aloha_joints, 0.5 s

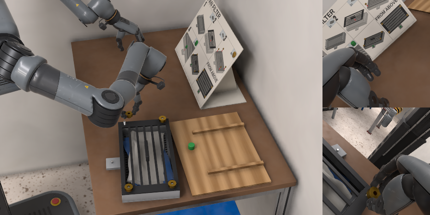R joints 49 52 -59 102 101 -103 -115, 439 -177 102, 0 0 -100, -99 12 0, 17, tips 17 30 123, 25 66 124, 6 62 125, -13 42 57. L joints 66 69 -87 118 40 -48 67, 572 131 155, -1 2 -100, -95 32 2, 46, tips 17 -16 124, 26 -78 125, 6 -78 125, -15 -78 121. Torso joints 758. Base. Camera -22 -1447 1307, 32 68 -66, 90 -43 -1
[1.144, 1.196, -1.512, 2.061, 0.695, -0.831, 1.164, 0.48, 0.017, -0.016, 0.124, 0.026, -0.078, 0.125, 0.006, -0.078, 0.125, -0.015, -0.078, 0.121, 0.855, 0.908, -1.025, 1.773, 1.768, -1.799, -2.005, 0.18, 0.017, 0.030, 0.123, 0.025, 0.066, 0.124, 0.006, 0.062, 0.125, -0.013, 0.042, 0.057, 0.758, 0.000, 0.000, 0.000]

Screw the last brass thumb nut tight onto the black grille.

[1.145, 1.198, -1.512, 2.062, 0.696, -0.831, 1.164, 0.48, 0.017, -0.015, 0.124, 0.026, -0.078, 0.125, 0.006, -0.079, 0.124, -0.015, -0.079, 0.121, 0.935, 0.906, -1.156, 1.846, 1.778, -1.788, -2.091, 0.02, 0.019, 0.047, 0.118, 0.024, 0.058, 0.122, 0.006, 0.053, 0.121, -0.013, 0.042, 0.057, 0.757, 0.000, 0.000, 0.000]
